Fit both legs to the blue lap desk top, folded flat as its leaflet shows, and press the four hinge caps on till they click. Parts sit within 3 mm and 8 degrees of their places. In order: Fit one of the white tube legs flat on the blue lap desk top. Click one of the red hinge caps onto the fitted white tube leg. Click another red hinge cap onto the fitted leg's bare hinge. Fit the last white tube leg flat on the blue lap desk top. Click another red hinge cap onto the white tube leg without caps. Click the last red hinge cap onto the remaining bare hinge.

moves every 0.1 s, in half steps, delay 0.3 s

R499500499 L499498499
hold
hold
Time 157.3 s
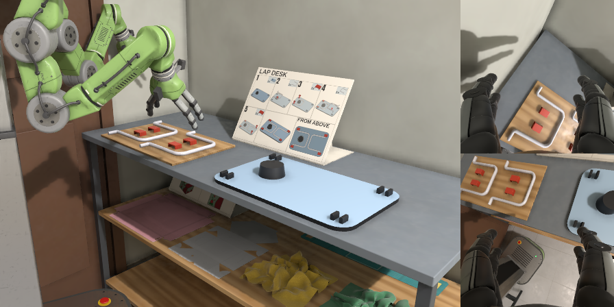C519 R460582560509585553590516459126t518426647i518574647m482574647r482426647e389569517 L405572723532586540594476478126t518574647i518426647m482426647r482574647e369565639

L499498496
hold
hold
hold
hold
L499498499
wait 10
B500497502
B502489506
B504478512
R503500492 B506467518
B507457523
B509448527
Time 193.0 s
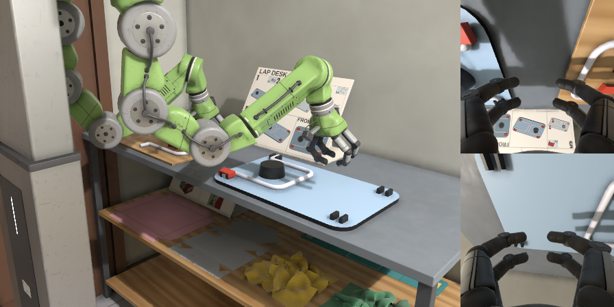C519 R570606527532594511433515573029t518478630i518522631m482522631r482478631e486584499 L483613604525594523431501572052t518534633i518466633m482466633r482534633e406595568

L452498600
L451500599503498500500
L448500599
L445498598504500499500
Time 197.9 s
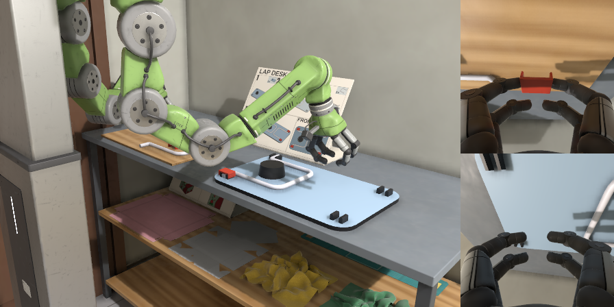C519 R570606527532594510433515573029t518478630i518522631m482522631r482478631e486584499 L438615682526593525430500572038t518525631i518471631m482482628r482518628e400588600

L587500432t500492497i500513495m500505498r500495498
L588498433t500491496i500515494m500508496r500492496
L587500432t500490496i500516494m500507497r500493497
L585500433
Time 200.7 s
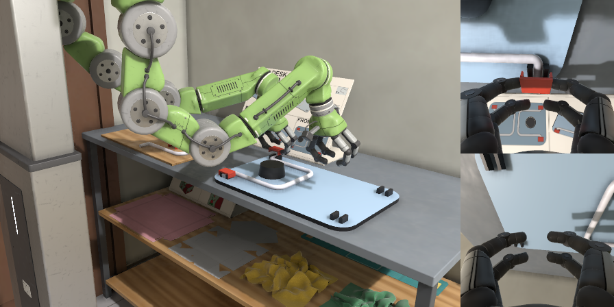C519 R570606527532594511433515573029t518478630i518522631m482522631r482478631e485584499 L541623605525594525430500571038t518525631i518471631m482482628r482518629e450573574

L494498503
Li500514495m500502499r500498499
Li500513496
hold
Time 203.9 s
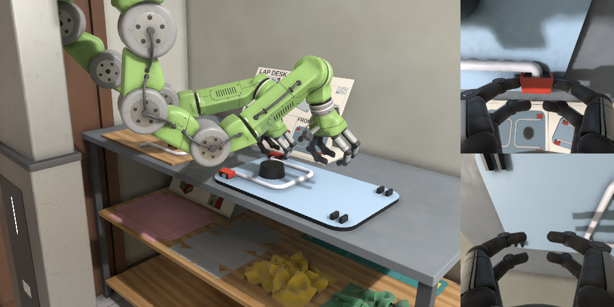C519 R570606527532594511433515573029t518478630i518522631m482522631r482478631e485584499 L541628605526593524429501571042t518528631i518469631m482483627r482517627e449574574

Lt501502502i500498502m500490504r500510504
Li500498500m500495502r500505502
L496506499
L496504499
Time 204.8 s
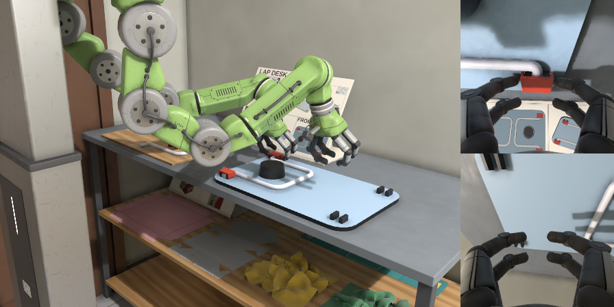C519 R570606527532594511433515573029t518478630i518522631m482522631r482478631e485584499 L541628605526593524429502571054t519534633i518464637m482467633r482533633e449574574

R446500565 L453430526500500503500i500502497
R434502579 L430436540501500504500i500504495
R430502586 L413452551504498507500
R430504586 L403474556504498510500
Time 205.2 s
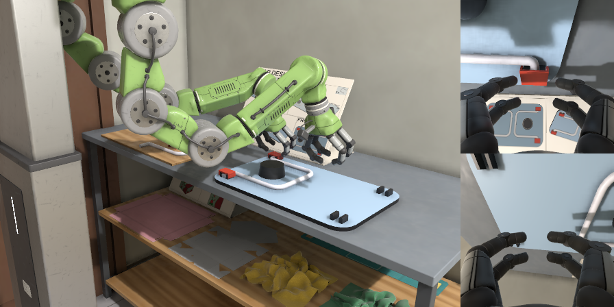C519 R565607534532594510433515573029t518478630i518522631m482522631r482478631e482585502 L537621607526594524430501571056t519534633i518462638m482466633r482534633e446576575

R430504583 L402484557504498510500
R429504581 L400492558504498510500
R426504581 L400494558504498510500
R424504580 L399496560504496510500
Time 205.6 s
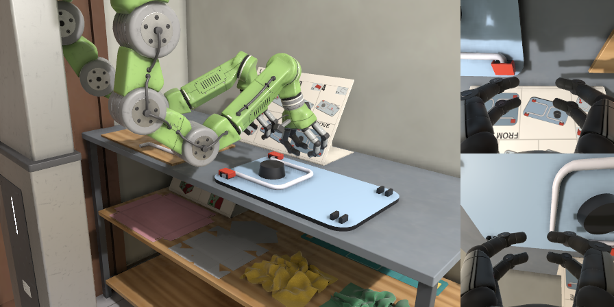C519 R551608551533594510433515573029t518478630i518522631m482522631r482478631e476586506 L520612617522594526429497571052t519534633i518466633m482466633r482534633e436581578

R423502576 L399496560504496510500
R422502574500500503500 L399496557504498510500
R419504571500500506500 L398494556504498510500
R417504570498500510500 L398496556504498510500
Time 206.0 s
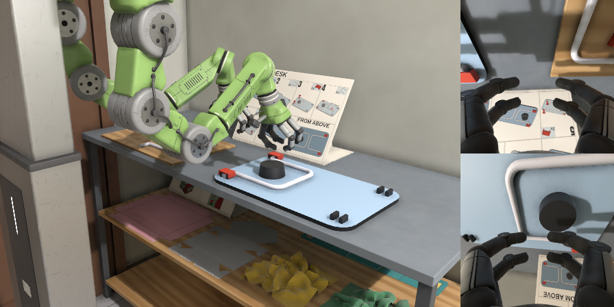C519 R536609568533594510433515573029t518478630i518522631m482522631r482478631e472587511 L499610630517594529429491569052t519534633i518466633m482466633r482534633e425586581

R416504568498498513500 L396496554504498510500
R416502568497498514500 L395496553504498507500
R416502566497500514500 L396494551503498506500
R416502566497500514500 L395494550
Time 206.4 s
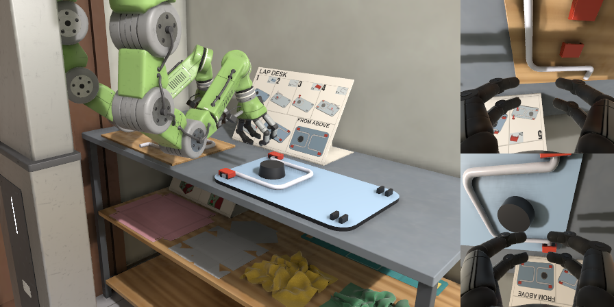C519 R519610584528596509433513573029t518478630i518522631m482522631r482478631e469584518 L478609641511594532429485569052t519534633i518466633m482466633r482534633e415588582

R416502566497500514500 L393494548e460510508
R416502566497500514500 L395496547e463510508
R417502564497498514500 L396494549e465504510
R419504566497498514500e494486531 L395494547e469502511
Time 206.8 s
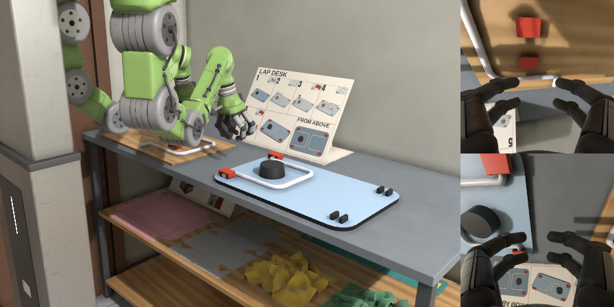C519 R501611598519598505432510572029t518478630i518522631m482522631r482478631e467580529 L456608652509594533429483568052t519534633i518466633m482466633r482534633e406590583

R419508566497500514500e485474556 L395494547e483500508
R422518563497500514500 L398494544
R430530557498500513500 L402494543
R449540539500500511500 L416496537
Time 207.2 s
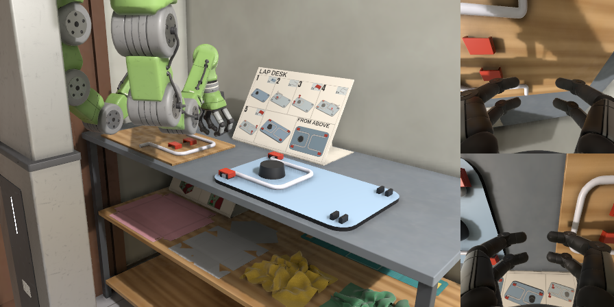C519 R483612612510599502431505572029t518478630i518522631m482522631r482478631e464575541 L435608663509594533429483568052t519534633i518466633m482466633r482534633e399591585

R477540517500500508500 L438494528
R496530501 L463494514
R504514496503500503500 L486496503
hold
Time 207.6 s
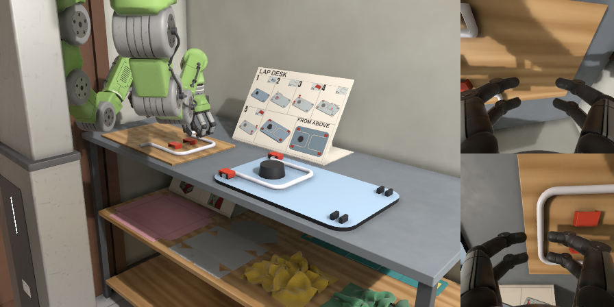C519 R470619623502600499431502572029t518478630i518522631m482522631r482478631e461574549 L416607672509594533429483568052t519534633i518466633m482466633r482534633e394590589

L500498497
hold
hold
hold
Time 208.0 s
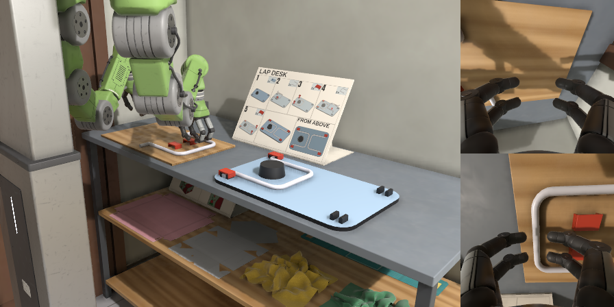C519 R470622623500600500431501572029t518478630i518522631m482522631r482478631e462575548 L412607673508594533429482568052t519534633i518466633m482466633r482534633e393590589

L504498496
hold
hold
hold
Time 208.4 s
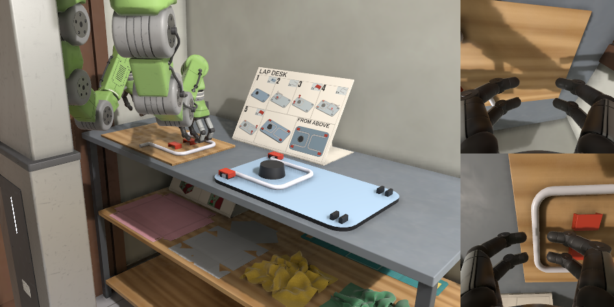C519 R470622623500600500431501572029t518478630i518522631m482522631r482478631e462575548 L412607674508594533429482568052t519534633i518466633m482466633r482534633e393590589

R500510497 L500496497
R500522497
R501536496501498501500
R504542496
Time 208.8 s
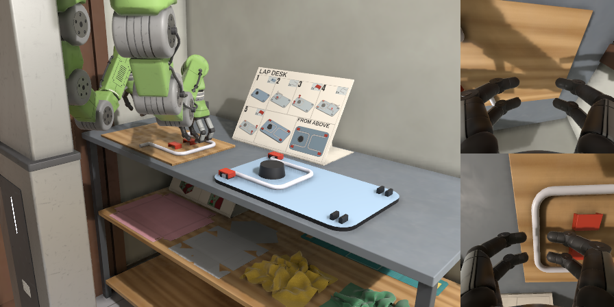C519 R470622623500600500431500572029t518478630i518522631m482522631r482478631e462576548 L413607673508594533429482568052t519534633i518466633m482466633r482534633e393590589

R503538494
R500528497t500502500i500497500m500497500r500503500 L500498497
R499516496t500505500i500495500m500495500r500505500
R500508497i500495500m500495500
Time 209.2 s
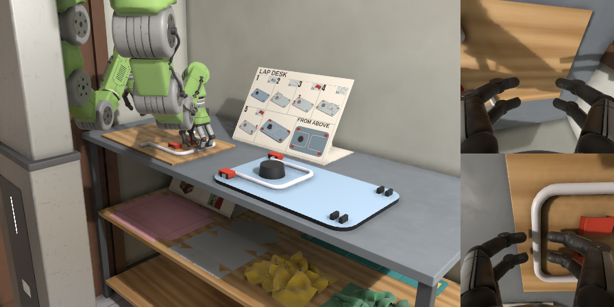C519 R471630623500600500430500571029t518478630i518522631m482522631r482478631e462578547 L413606673508594533429482568052t519534633i518466633m482466633r482534633e393590589

Ri500495500m500495500r500505500
Rt500502500i500496500m500495500r500504500
Rt500502501i500496501r500504501
Rt500503501i500496501m500496501r500504501
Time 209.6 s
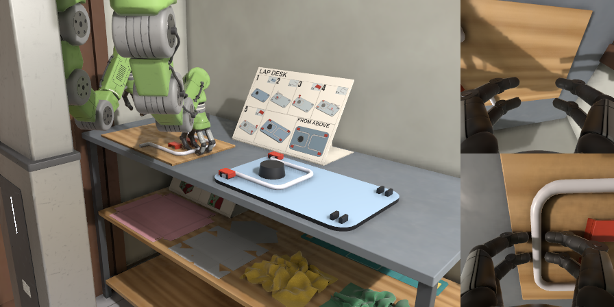C519 R471632623500600501430500571020t518482630i518518630m482518630r482482630e462579547 L413606673508594533429482568052t519534633i518466633m482466633r482534633e393590589

Rt500503501i500496501m500496501r500499501
Rt500504500i500495500m500495500
Rt500499500i500499500m500499500r500501500
Rt500504497i500492495m500492495r500510495
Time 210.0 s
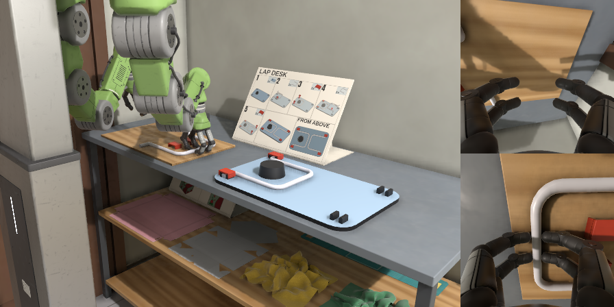C519 R471632623500600501430499572013t518485630i518514630m482513631r482485630e462579547 L413606673508594533429482568052t519534633i518466633m482466633r482534633e393590589

Rt500510494i500485490m500484490r500519490
Rt500514491i500479485m500479485r500523485
R500504494t500513493i500480488m500480487r500522487
R497490494
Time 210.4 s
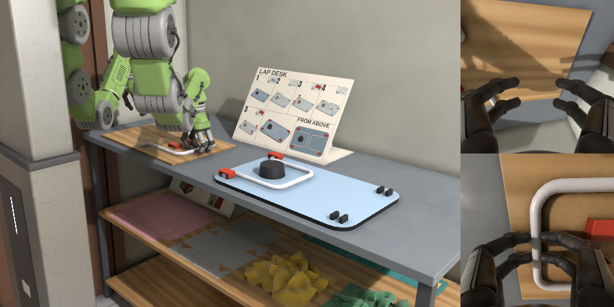C519 R471633623500600501430500571009t518486629i518511629m482511629r482486629e462579547 L413606673508594533429482568052t519534633i518466633m482466633r482534633e393590589

R497474494
R500448497
R501430499500498500500i500480487r500520488
R503424497500488500500
R503430494500478500500i500479485m500478485
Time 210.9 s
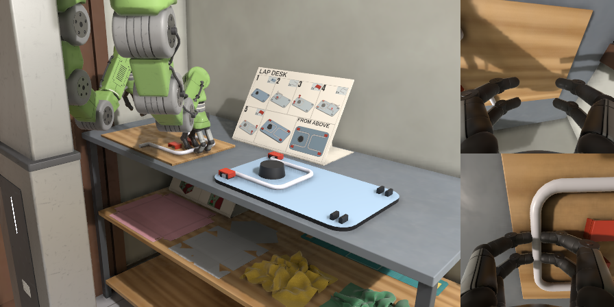C519 R471630623500600500430500571008t518487629i518511629m482511629r482488629e462578547 L413607673508594533429482568052t519534633i518466633m482466633r482534633e393590589

R510438490500468500500
R519446487500464500500t500510495i500478483m500477483r500518490
R527454482500462500500
R536462476499460501500
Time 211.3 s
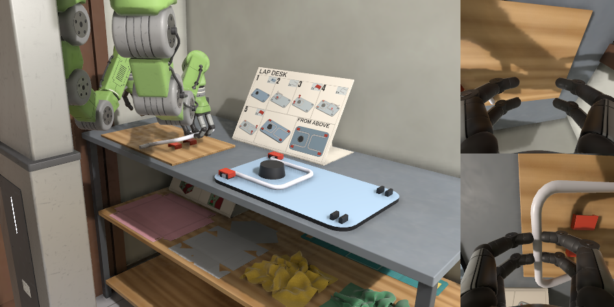C519 R471615622500600500423500564007t518489627i518512631m482512631r482489628e463572548 L413606673508594533429482568052t519534633i518466633m482466633r482534633e393590589

R540474472499460501500e517470483 Le500500503
R544482471500462500500
R546490469500462500500
R548496469500460500500
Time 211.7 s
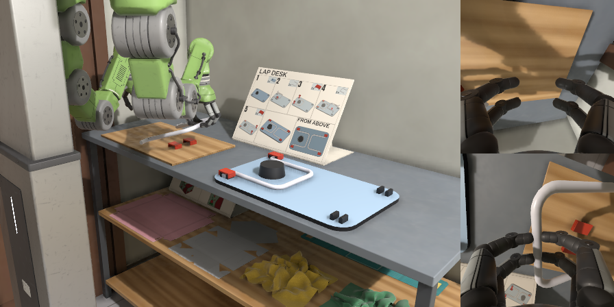C519 R477607619500600500408500539007t518489627i518512631m482512631r482489628e466567545 L413607673508594533429482568052t519534633i518466633m482466633r482534633e393590589

R548496469500460500500t500509496i500478482m500477482r500518491
R547498468500462500500
R547498468500462500500
R547498468500462500500
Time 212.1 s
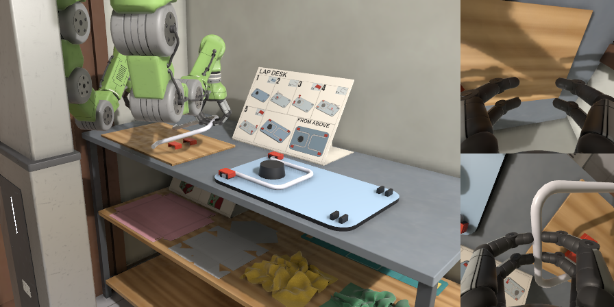C519 R487605613500600500401500511007t518489627i518512631m482512631r482489628e469565540 L413606673508594533429482568052t519534633i518466633m482466633r482534633e393590589

R547496468500462500500
R547498468499462499500
R547498468499462499500t500509497m500477481r500517492
R546498469499462501500
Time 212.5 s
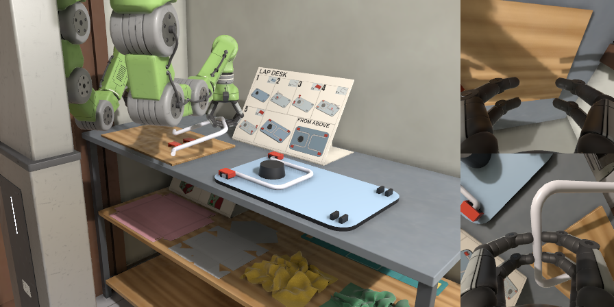C519 R497605607500600500401500483007t518488628i518512631m482512631r482489628e473564536 L413606673508594533429482568052t519534633i518466633m482466633r482534633e393590589

R547498468499460501500
R548498469500460500500
R548498469500462500500
R547498468500462500500i500477481
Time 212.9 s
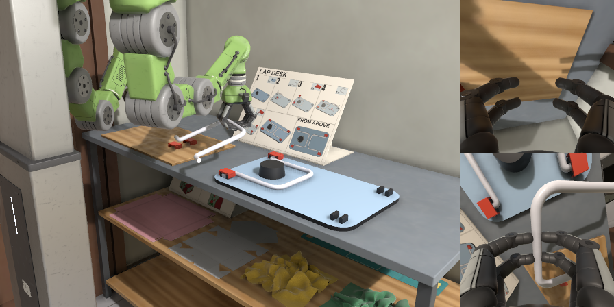C519 R507605600500600500410500456008t518488628i518512631m482512631r482489628e476563532 L413606673508594533429482568052t519534633i518466633m482466633r482534633e393590589

R546498469500462500500
R546498469500462500500
R547498468500462500500
R547498468499462499500
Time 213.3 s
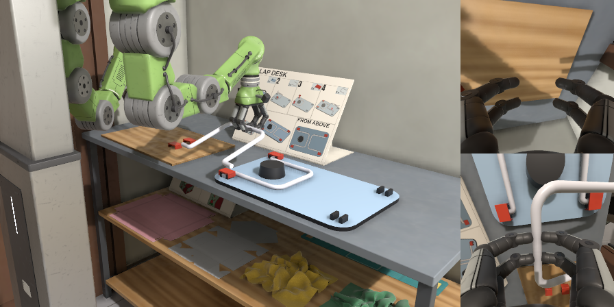C519 R517605594500600500426500433008t518488628i518512631m482512631r482489628e480561529 L413606673508594533429482568052t519534633i518466633m482466633r482534633e393590589

R547498468499462499500m500477481r500517493
R547498468500460500500
R546496469500460500500
R546496469500462500500
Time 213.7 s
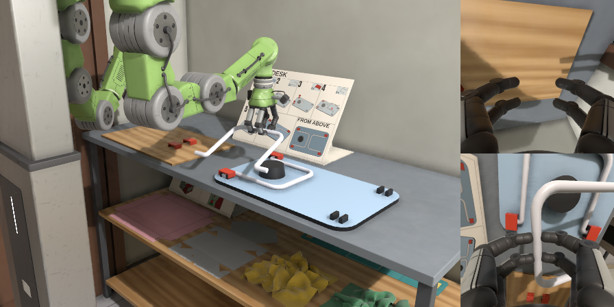C519 R527605588500600500448500415008t518488628i518511631m482512631r482488628e483559527 L413606673508594533429482568052t519534633i518466633m482466633r482534633e393590589

R546498466499462499500
R543500464499462499500
R539498459500462500500
R536496457500462500500
